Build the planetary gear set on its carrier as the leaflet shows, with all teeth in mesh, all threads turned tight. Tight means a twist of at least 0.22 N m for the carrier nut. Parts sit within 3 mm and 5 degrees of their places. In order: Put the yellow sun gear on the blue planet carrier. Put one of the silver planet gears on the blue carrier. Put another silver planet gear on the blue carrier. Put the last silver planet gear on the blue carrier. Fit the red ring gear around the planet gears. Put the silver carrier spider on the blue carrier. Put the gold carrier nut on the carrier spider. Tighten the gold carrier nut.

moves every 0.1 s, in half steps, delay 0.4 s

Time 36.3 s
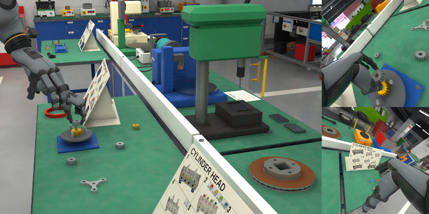C520 R427579475500600500588500452096t517487622i529606623m506607625r482607621e343544425 L406658633500600501400500509021t516480623i526430624m506455564r487458557e319557673

hold
hold
L500502500500504500500
L499506498500508500500
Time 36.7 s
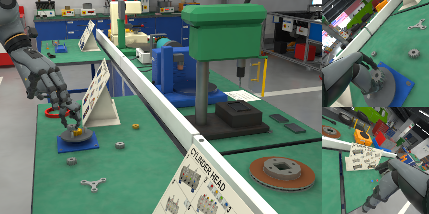C520 R427579476500600500588500452096t517487622i529606623m506607625r482607621e343543425 L400662630500600500400500507021t516480623i526430624m506455564r487458557e317561674

L501510497500508500500
L501510497500506500500
L499510498
L499510498
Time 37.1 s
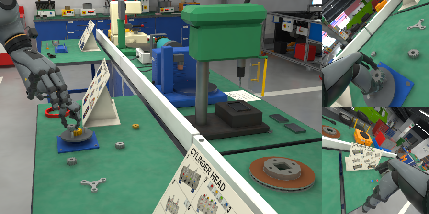C520 R427579475500600500588500452096t517487622i529606623m506607625r482607621e343544425 L401662629500600500400500508021t517480623i526430624m506455564r486457557e317562674

L500508500
L500508500
L500510500
L500510500
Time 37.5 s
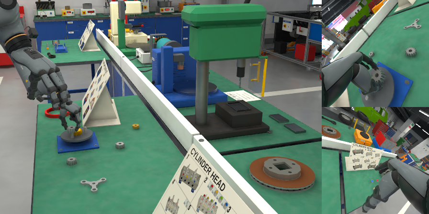C520 R427579475500600500588500452096t517487622i529606623m506607625r482607621e343544425 L401665629500600500401500513021t517480623i526430624m506455564r486457557e316565674

L500510500
L500508500
L500508500
L500510500
